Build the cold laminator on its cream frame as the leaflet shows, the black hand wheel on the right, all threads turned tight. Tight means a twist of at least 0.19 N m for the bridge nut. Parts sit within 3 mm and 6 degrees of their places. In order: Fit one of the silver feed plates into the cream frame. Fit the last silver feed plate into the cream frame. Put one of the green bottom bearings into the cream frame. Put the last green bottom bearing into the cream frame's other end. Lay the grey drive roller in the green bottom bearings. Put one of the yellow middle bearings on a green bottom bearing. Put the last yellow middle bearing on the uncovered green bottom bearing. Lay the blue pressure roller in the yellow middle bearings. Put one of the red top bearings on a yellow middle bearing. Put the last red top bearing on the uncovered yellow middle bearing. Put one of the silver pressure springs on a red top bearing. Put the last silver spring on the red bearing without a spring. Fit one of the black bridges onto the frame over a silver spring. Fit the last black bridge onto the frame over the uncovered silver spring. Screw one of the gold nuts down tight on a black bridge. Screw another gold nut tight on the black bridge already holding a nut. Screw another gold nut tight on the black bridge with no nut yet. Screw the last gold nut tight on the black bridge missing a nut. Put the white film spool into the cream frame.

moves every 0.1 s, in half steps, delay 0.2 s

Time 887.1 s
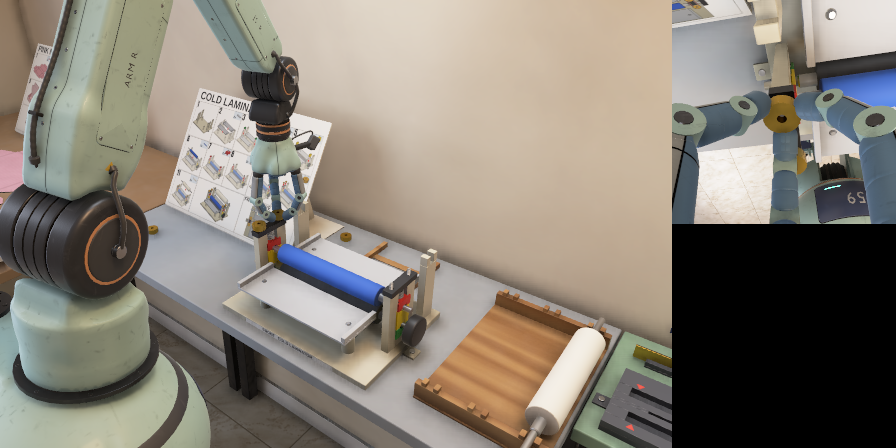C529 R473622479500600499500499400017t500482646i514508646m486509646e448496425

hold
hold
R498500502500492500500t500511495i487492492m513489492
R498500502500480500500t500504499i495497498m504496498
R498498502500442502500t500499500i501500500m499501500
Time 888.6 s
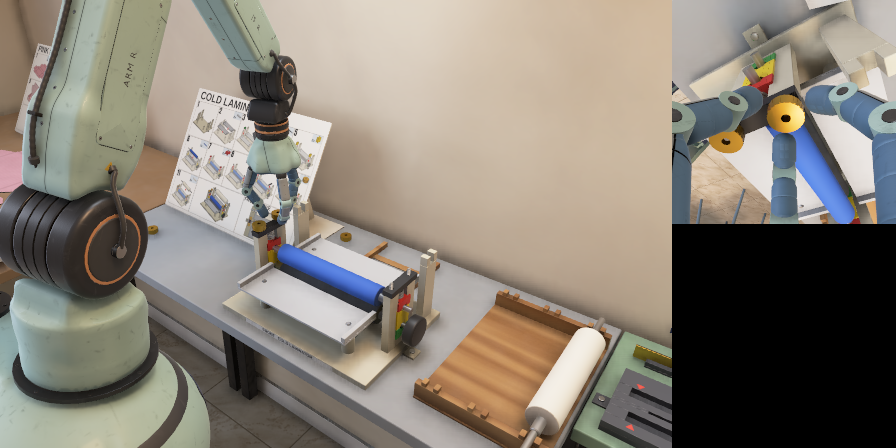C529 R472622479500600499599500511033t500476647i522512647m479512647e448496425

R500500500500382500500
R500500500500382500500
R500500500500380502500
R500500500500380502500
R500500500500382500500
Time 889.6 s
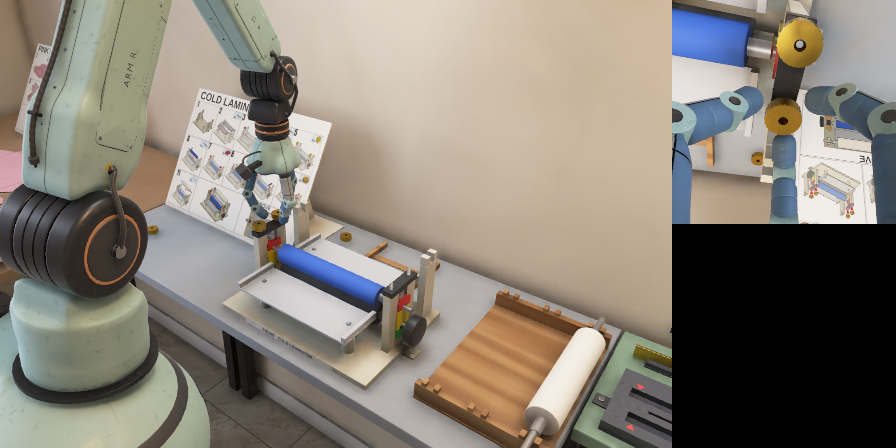C529 R472622479500600499430501571033t500476647i521512647m479512647e448496425

R500500500500380502500
R500500500500382502500
R500500500500384500500
R500500500500382500500
R500500500500390500500
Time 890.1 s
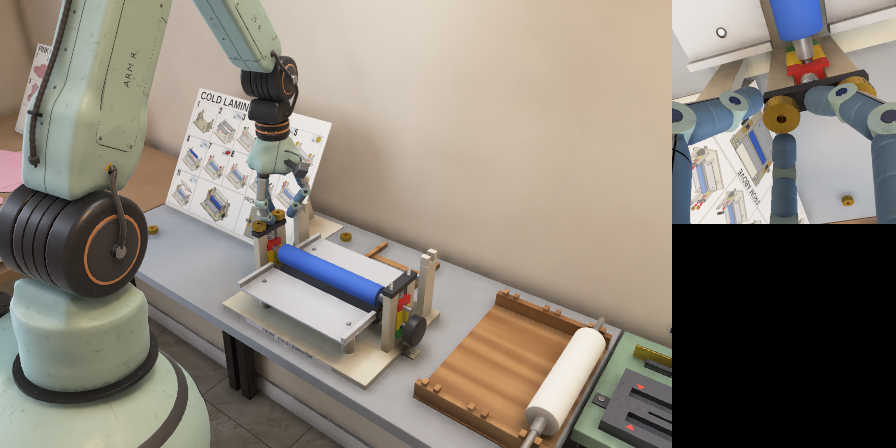C529 R472622479499600499405499468032t500476647i521512647m479512647e448496425

R500500500500432500500
R500500500500476500500
hold
hold
R500500500500504500500t500505500i496497500m504497500
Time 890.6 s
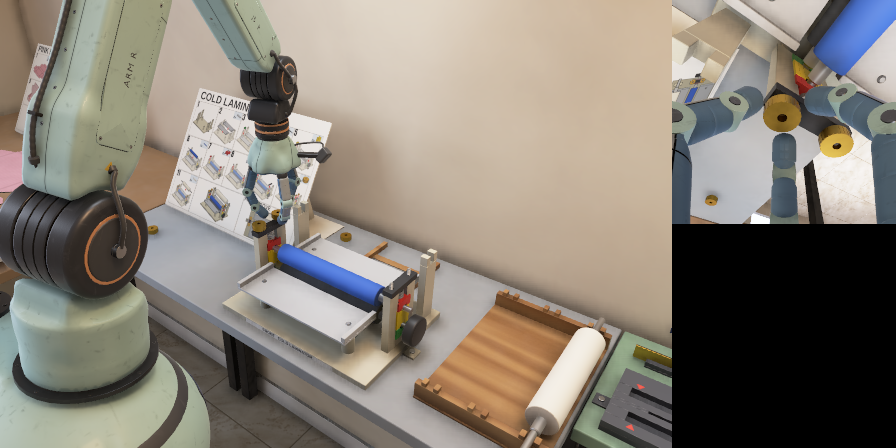C529 R472622479500600498443499418032t500476647i521512647m479512647e448496425

R500500500500506500500
R500500500500506500500t500505500i496497500m504497500
R500500500500508500500t500505500i495498500m504498500
R500500500500508500500t500500499i495498500m504498500
R500500500500514500500i499500500m505498500
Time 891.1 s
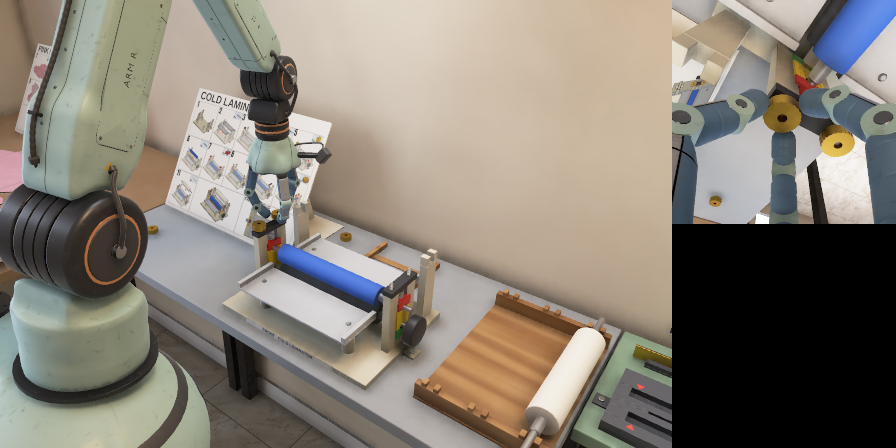C529 R472622479500600499439499421022t500481647i517509647m483509647e448496425

R500500500500552500500t500505498i496498498m503498498
R500502500500594500500t500511496i489494494m510494494
R500502500500614500500t500516494i483490490m515490490
R500500498500618498500t500517493i481489489m517488489
R500500498500618498500i482489489
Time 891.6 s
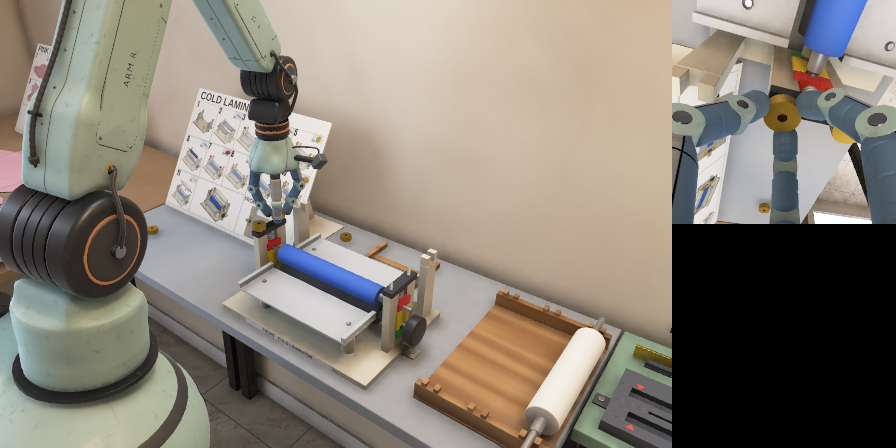C529 R472622479499600499408499460018t500482646i514509646m486510646e448496425

R500500498500620500500i484488489m517487489
R500500498500618500500
R500500498500616500500
R500500498500618500500
R500500498500618500500
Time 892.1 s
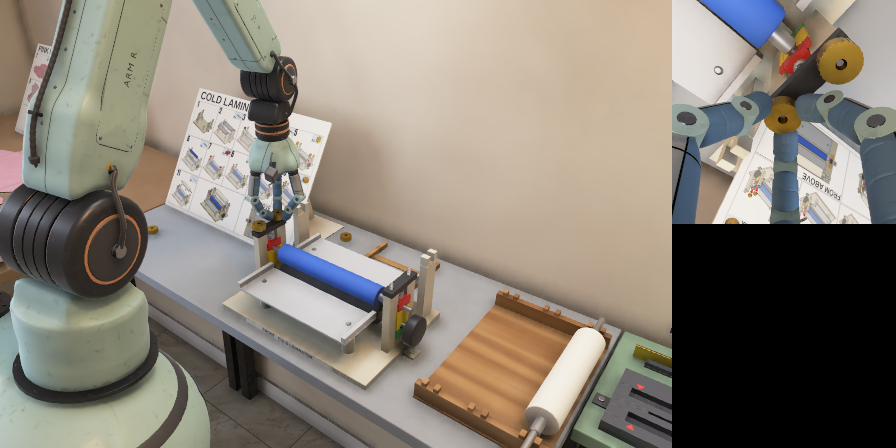C529 R472622479500600499423501564017t500483647i513509646m486510646e448496425

R500500498500620500500
R500500498500620500500i484487490m516486489
R500500498500618500500
R500500498500616500500
R498500498500618500500
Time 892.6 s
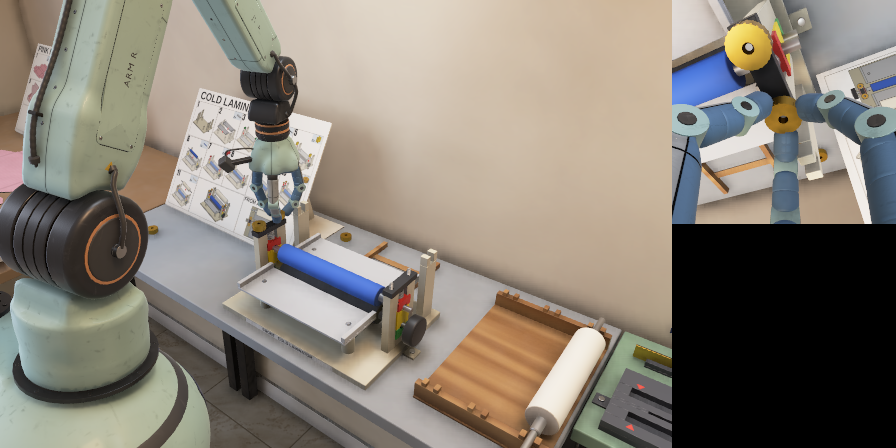C529 R473622479500600499524501597017t500483647i513509646m486510646e448496425

R498500498500618500500
R498500498500618500500
R498500498500616500500i484486489m516485489
R498500498500618500500
R498500498500620500500
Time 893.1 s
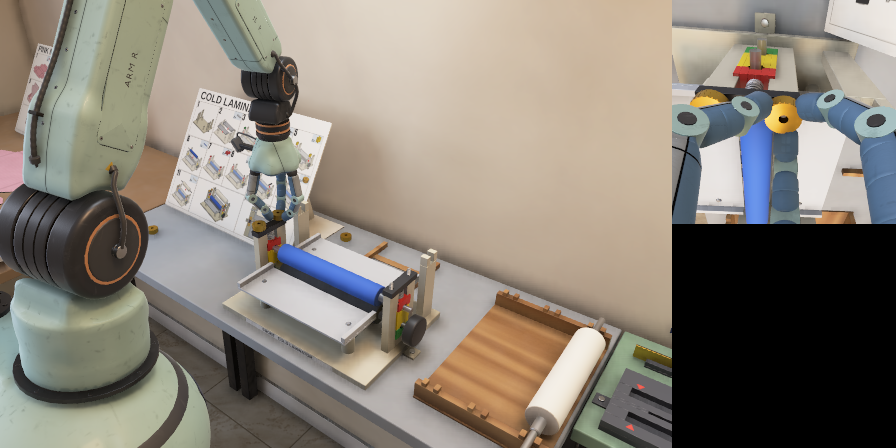C529 R473622479500600499599500511017t500483647i514509646m486510646e449496425

R498500498500616500500
R498500498500618498500
R498500500498618498500m515484489
R498500500500618500500
R498500500500618500500
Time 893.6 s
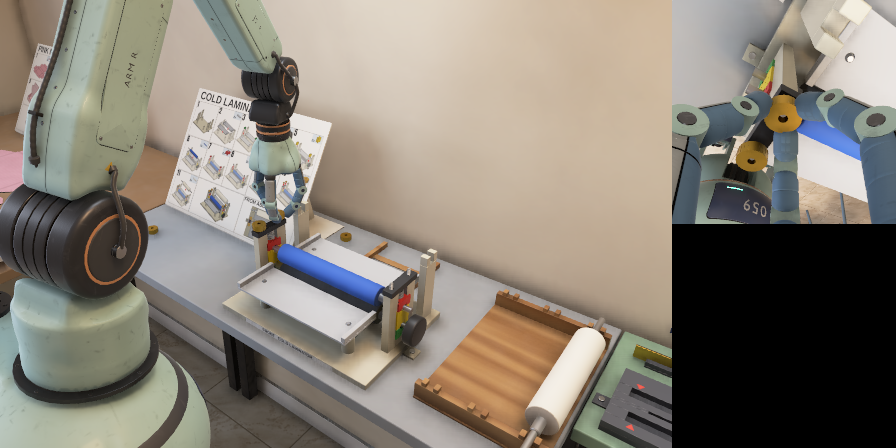C529 R473622479500600499553499415017t500483647i514508646m487509646e448496425

R498500500500608500500
R498500500500568500500
R500500500500526500500
hold
Rt500514493i487489491m511486491
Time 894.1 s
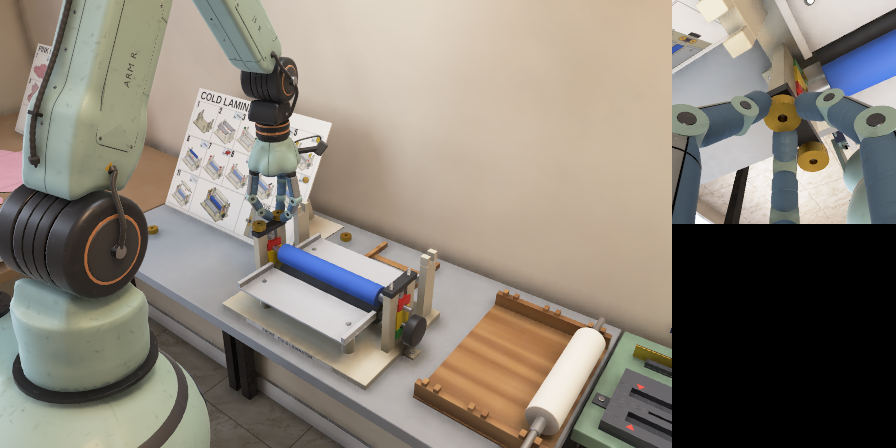C529 R472622479499600499481499402017t500482647i514508646m486509646e448496425

Rt500509496i492493495m507492495
R500500500498494500500t500503499i497498499m502497499
R500500502498482500500t500499500i501501500m500501500
R498500500500442500500t500497500i503501500m498502500
R498500500500402500500t500495500i505501500m496502500
